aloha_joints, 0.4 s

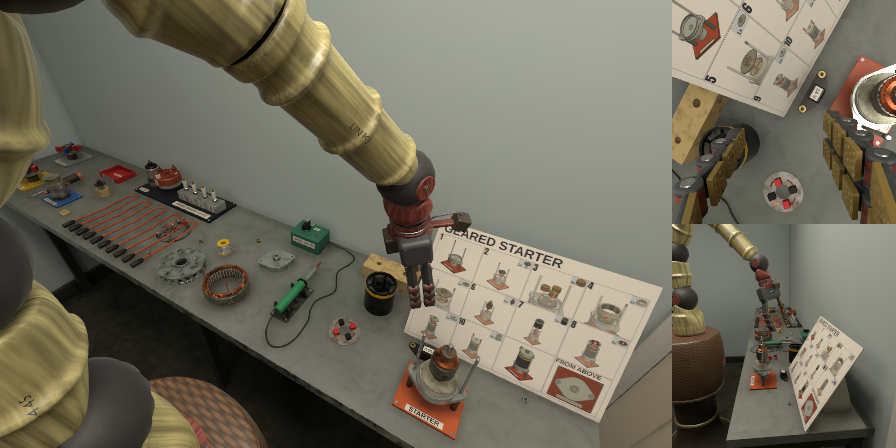R joints 23 -3 24 112 -1 28 -144, 518 -210 232, 29 -14 -95, -82 -55 -17, 71. Torso joints 201. Base. Camera 40 -297 710, 69 41 -60, 52 -85 2
[0.403, -0.050, 0.422, 1.952, -0.020, 0.488, -2.522, 0.54, 0.201, 0.000, 0.000, 0.000]

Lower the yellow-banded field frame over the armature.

[0.195, 0.065, 0.455, 1.861, -0.206, 0.446, -2.368, 0.69, 0.201, 0.000, 0.000, 0.000]
